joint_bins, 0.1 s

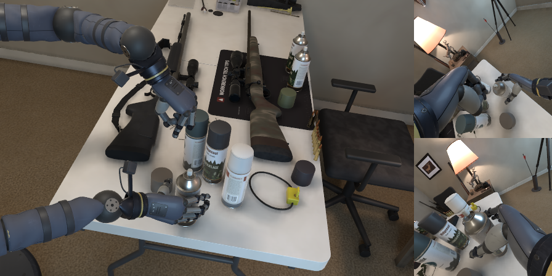R joints 51 -4 -60 43 -9 -12 129, 731 144 115, 32 87 -37, 94 -34 0, 96, tips 15 -9 124, 21 102 126, 4 104 125, -13 105 122, -28 99 105. L joints 81 33 -68 78 62 -72 27, 689 162 288, 1 0 -100, -97 26 -1, 0, tips 21 -44 80, 17 -46 124, 6 -44 74, -10 -41 66, -22 -39 59. Torso joints 680. Camera 801 -519 879, -4 76 -65, 99 14 10

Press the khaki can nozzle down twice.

129 137 119 140 129 123 137 255 128 128 128 128 128 128 128 128 128 128 128 128 128 129 127 128 130 129 132 128 126 129 0 128 128 128 128 128 128 128 128 128 128 128 128 128 128 128 128
